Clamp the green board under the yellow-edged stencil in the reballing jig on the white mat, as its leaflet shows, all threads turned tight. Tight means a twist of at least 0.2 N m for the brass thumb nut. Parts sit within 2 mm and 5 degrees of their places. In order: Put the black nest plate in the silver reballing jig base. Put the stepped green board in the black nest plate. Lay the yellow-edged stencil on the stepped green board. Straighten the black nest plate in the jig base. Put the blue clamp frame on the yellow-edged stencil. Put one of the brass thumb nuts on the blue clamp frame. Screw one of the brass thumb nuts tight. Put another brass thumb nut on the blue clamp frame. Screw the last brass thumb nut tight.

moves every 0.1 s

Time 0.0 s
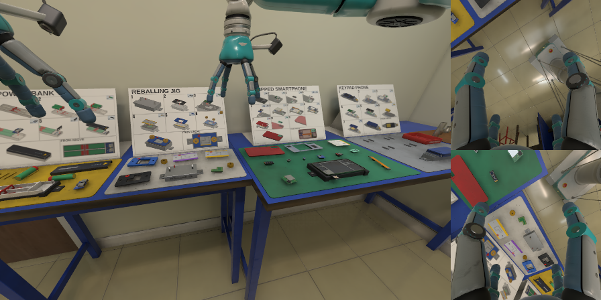C526 R505514354499600500412500453126t500427623i572500623m500572623r428500623e573469329 L440513288500600500589500546126t500573623i573500623m500427623r427500623e385466240

R500498499 L500499499
B504500501
B514500502
R500500501 L500499501 B527500504
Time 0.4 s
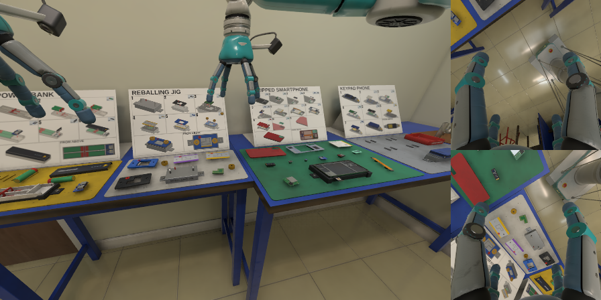C526 R505513354499600500412500453126t500427623i572500623m500572623r428500623e572469330 L440513288500600500589500546126t500573623i573500623m500427623r427500623e385466241

B539500507
B548501510
B555501510
B560501507
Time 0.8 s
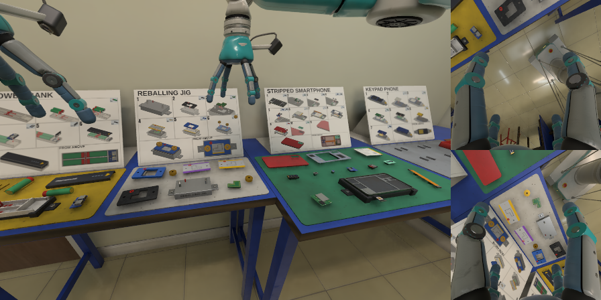C527 R505512358500600500412500453126t500427623i572500623m500572623r428500623e574468329 L439511292500600500589500546126t500573623i573500623m500427623r427500623e387465241

B560502506
B556502506
B550502502
B540502499
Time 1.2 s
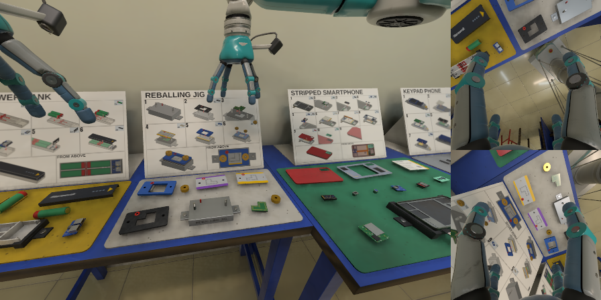C526 R507509356500600500412500453126t500427623i572500623m500572623r428500623e576464328 L441508290500600500589500546126t500573623i573500623m500427623r427500623e388461241

B528503498
B514503495
hold
hold
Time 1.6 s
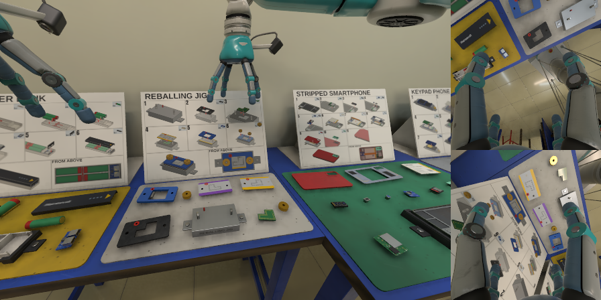C526 R507511353499600500411500454126t500427623i572500623m500572623r428500623e575466327 L441510288500600500589500545126t500573623i573500623m500427623r427500623e385463241

hold
hold
hold
hold
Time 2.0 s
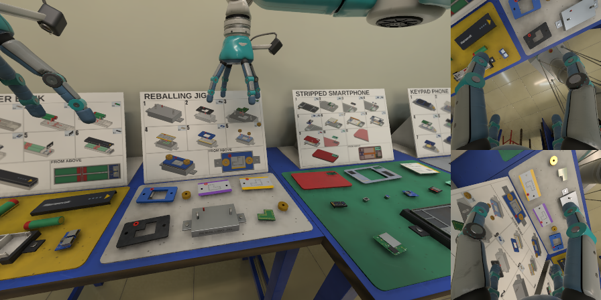C526 R507511353500600500411500454126t500427623i572500623m500572623r428500623e574466327 L441510288500600500589500545126t500573623i573500623m500427623r427500623e385463241

hold
hold
hold
B500500500
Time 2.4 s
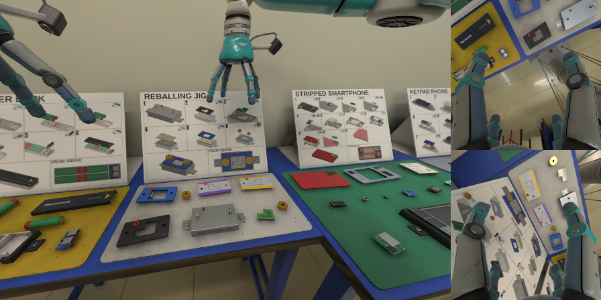C526 R507511353500600500411500454126t500427623i572500623m500572623r428500623e574467327 L440510289500600500589500545126t500573623i573500623m500427623r427500623e385463241

Ri503500499r497500499
Ri510500495r490500495
Ri517500491r483500491
Ri513500492r487500492
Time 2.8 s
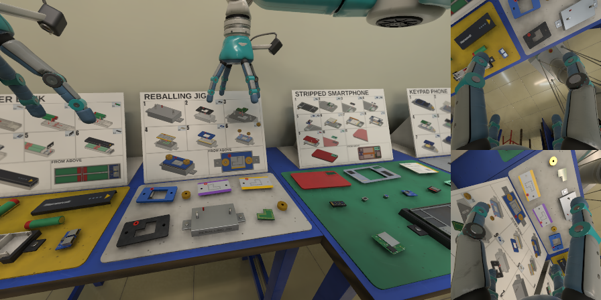C526 R507511353500600500411500454126t500427623i582500619m500572623r418500619e574467327 L440510289500600500589500545126t500573623i573500623m500427623r427500623e385463241

Ri511500492r489500492
Ri508500493r492500493
Ri508500494r492500494
hold
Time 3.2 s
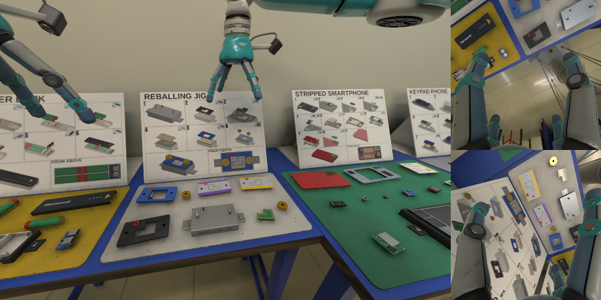C526 R507511353499600500411500454126t500427623i594500610m500572623r406500610e574467327 L440510289500600500589500545126t500573623i573500623m500427623r427500623e385463241

Rt500502500m500499500
R498501496500504500500t500510500m500490500 L497498497
R494504492501510500500t500512500m500488500 L491498494
R488507487501517500500t500511500m500489500 L483499490
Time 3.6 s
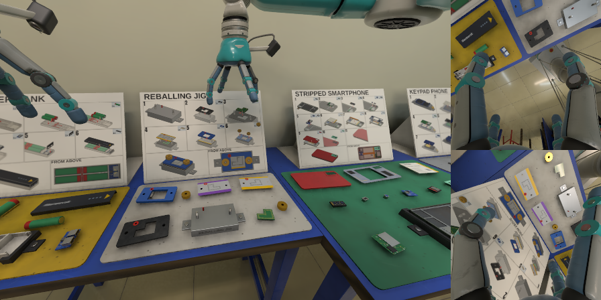C526 R505512352500600500408500461114t500436624i596500608m500564624r404500608e573467327 L438510288500600500589500545126t500573623i573500623m500427623r427500623e384463240

R484510483501521500500t500508499m500490499 L478499487
R478515477502523500500t500506500m500490500 L470499483
R473519472502524500500t500505500m500489500 L463499479
R470521469501524500500t500505500m500488500 L459499476
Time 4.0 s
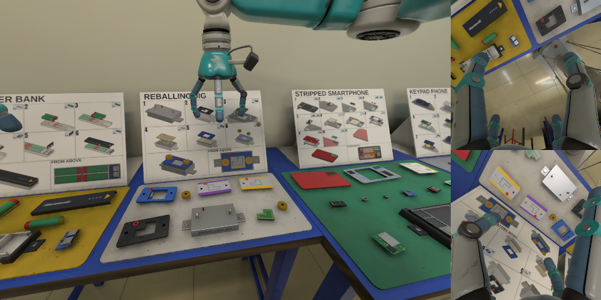C526 R496519343500600502400500494093t500445623i596500608m500551623r404500608e567471328 L425510281500600500589500545126t500573623i573500623m500427623r427500623e375464228

R470522468501524500500t500506500m500489500 L458498476
R470522468502523500500t500508500m500495500 L462498479
R470521469502523500500t500508500m500495500 L467499481
R470521469501524500500t500508500e469511494 L474499485
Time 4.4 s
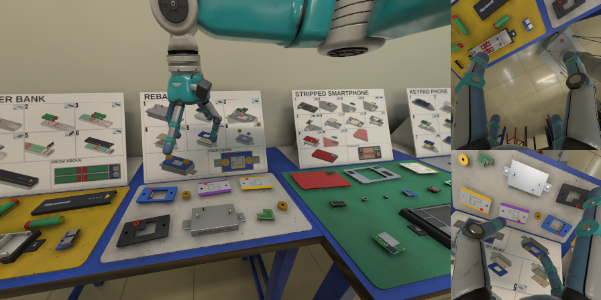C526 R482529329502600504404500529075t500454623i596500608m500542623r404500608e554478327 L408510272500600500589500545126t500573623i573500623m500427623r427500623e367463212

R470522469501524500500t500501500m500496500 L482499490
R470521470502524500500t500509499i499500501m500481496r501500501 L488498493
R470521470501524500500t500501500i499500500m500498500r501500500 L492498495
R471523470501524500500t500502500m500504500
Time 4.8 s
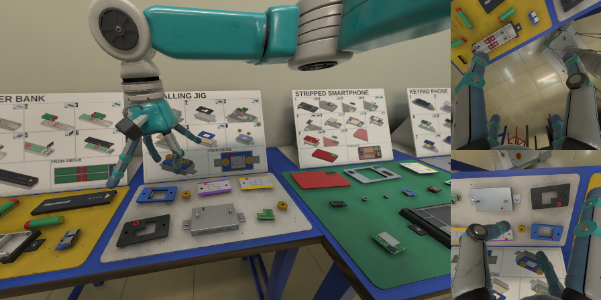C526 R467541314504600504424500565058t500461623i595500610m500533622r405500610e538483322 L401510269500600500589500545126t500573623i573500623m500427623r427500623e365462206

R472526471501524500500i501500499r499500499
R477528476501524500500i502500498r498500498
R483530482501524499500i502500498r498500498
R490525489501523499500i503500497r497500497
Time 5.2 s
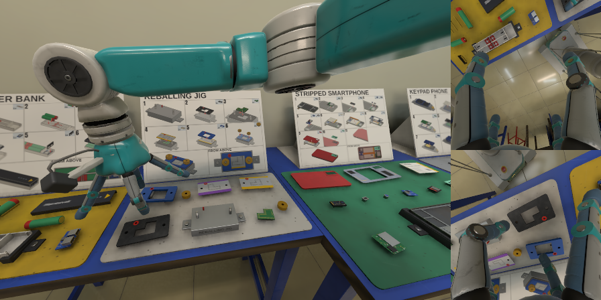C526 R457554305508600503453501588065t500461623i593500611m500539623r407500612e526492314 L401510269500600500589500545126t500573623i573500623m500427623r427500623e365462206

R495518494501523500500i502500498r498500498
R498512498501518500500i502500498r498500498
R500508499500511500500
R500503499500505500500i502500498r498500498 L500499499
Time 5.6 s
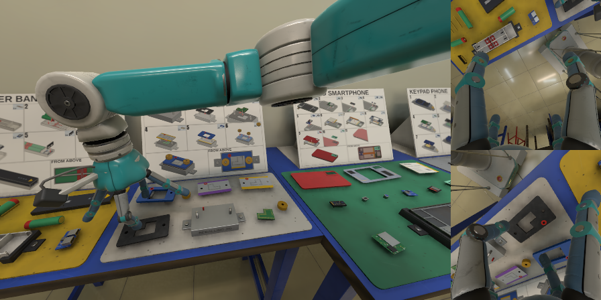C526 R456559304509600502475501597065t500461623i592500612m500539623r408500612e524496311 L401510269500600500589500545126t500573623i573500623m500427623r427500623e365462206

R500500499i502500498r498500498
Ri502500498r498500498
hold
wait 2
R501498499 L500498499
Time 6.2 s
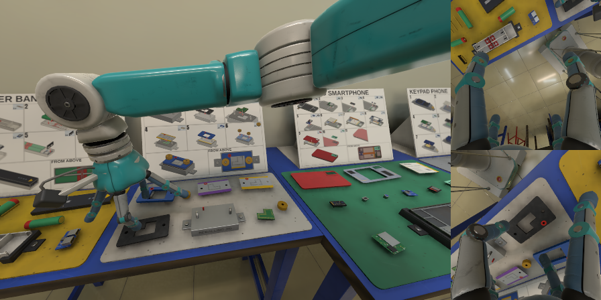C526 R456559304509600502475500597065t500461623i590500614m500539623r410500614e524497310 L401510269500600500589500545126t500573623i573500623m500427623r427500623e365462206

R501497499 L501497498
hold
hold
hold
R499509498
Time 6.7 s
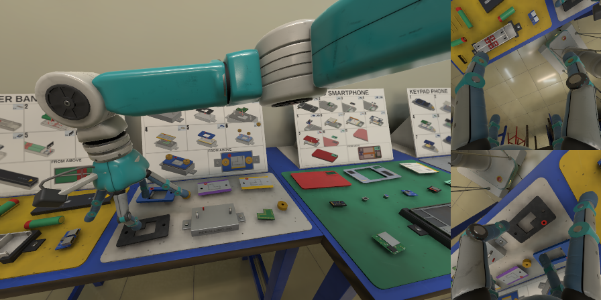C526 R456559304509600502475500597065t500461623i590500614m500539623r410500614e524496311 L402509269500600500589500545126t500573623i573500623m500427623r427500623e365462205

R499519496500501501500
R499522496
R499520498500501501500
R500516499
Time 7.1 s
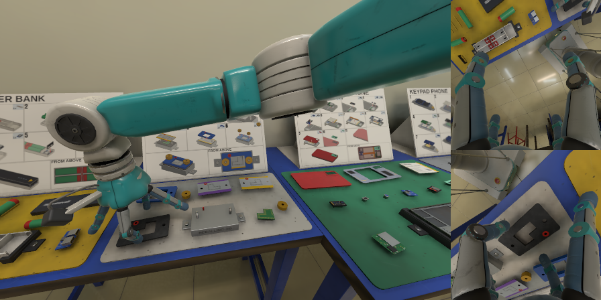C526 R456567303508600502476500597065t500461623i590500614m500539623r410500614e523501308 L402509269500600500589500545126t500573623i573500623m500427623r427500623e365462205

R501511499e498501498
R500505499e498498499
Re499501499
hold
